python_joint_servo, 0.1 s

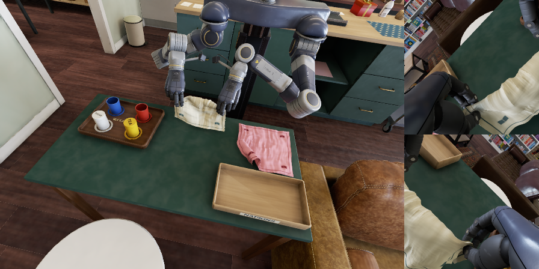R joints 84 58 -65 128 63 -92 17, 388 -287 125, 0 0 -100, 98 18 0, 0, tips 16 42 123, 24 56 125, 6 54 125, -10 43 56, -22 42 51. L joints -4 73 -71 105 38 -107 77, 391 -99 126, 0 0 -100, -97 23 0, 0, tips 17 -42 122, 24 -55 125, 6 -54 124, -10 -43 56, -22 -42 51. Torso joints 451. Base. Camera 997 -114 670, -64 -6 -77, -18 98 8
right.servo_j([1.474, 1.018, -1.133, 2.237, 1.106, -1.606, 0.295])
right.gripper.move(0.000)
right.move_thumb(0.016, 0.042, 0.123)
right.move_index(0.024, 0.056, 0.125)
right.move_middle(0.006, 0.054, 0.125)
right.move_ring(-0.010, 0.043, 0.056)
right.move_little(-0.022, 0.042, 0.051)
left.servo_j([-0.074, 1.270, -1.237, 1.827, 0.659, -1.876, 1.337])
left.gripper.move(0.000)
left.move_thumb(0.017, -0.042, 0.122)
left.move_index(0.024, -0.055, 0.125)
left.move_middle(0.006, -0.054, 0.124)
left.move_ring(-0.010, -0.043, 0.056)
left.move_little(-0.022, -0.042, 0.051)
torso.move(0.451)
base.move(0.000, 0.000, 0.000)

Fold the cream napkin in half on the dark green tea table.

right.servo_j([1.451, 1.083, -1.049, 2.247, 1.195, -1.657, 0.337])
right.move_thumb(0.017, 0.052, 0.118)
right.move_index(0.022, 0.049, 0.122)
right.move_middle(0.006, 0.048, 0.122)
right.move_little(-0.022, 0.042, 0.052)
left.servo_j([-0.078, 1.378, -1.244, 1.833, 0.775, -1.890, 1.395])
left.move_thumb(0.017, -0.051, 0.118)
left.move_index(0.022, -0.049, 0.122)
left.move_middle(0.006, -0.049, 0.122)
left.move_ring(-0.010, -0.044, 0.057)
left.move_little(-0.021, -0.042, 0.051)
